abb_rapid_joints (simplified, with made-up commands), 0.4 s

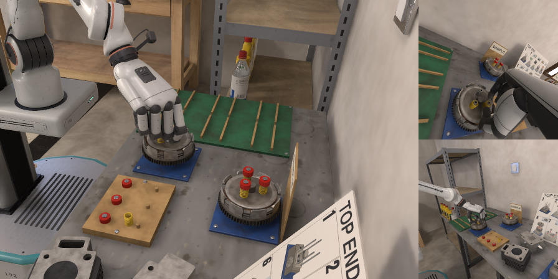R joints 35 8 108 -3 28 -13, 589 -330 878, 5 -4 -100, 85 -53 6, 13, tips 24 42 155, 25 91 157, 9 62 105, -14 58 93, -31 56 84. Torso joints 335. Camera 804 -1033 1374, -12 82 -56, 98 17 5
MoveAbsJ [34.5,7.7,107.6,-3.3,28.0,-12.7], v10, fine, tool0;
g_MoveTo 13.3;
Set_thumb [24.2,41.9,154.9];
Set_index [24.5,91.2,157.0];
Set_middle [8.7,61.6,105.3];
Set_ring [-13.9,57.5,93.0];
Set_little [-30.6,55.9,84.2];
Set_torso [335.3];

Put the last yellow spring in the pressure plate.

MoveAbsJ [36.9,9.7,99.2,-12.8,35.3,-3.8], v200, fine, tool0;
g_MoveTo 15.7;
Set_thumb [24.3,39.7,154.9];
Set_index [23.9,92.6,156.9];
Set_middle [8.4,61.5,104.7];
Set_ring [-13.9,56.7,93.7];
Set_little [-30.5,55.4,84.7];
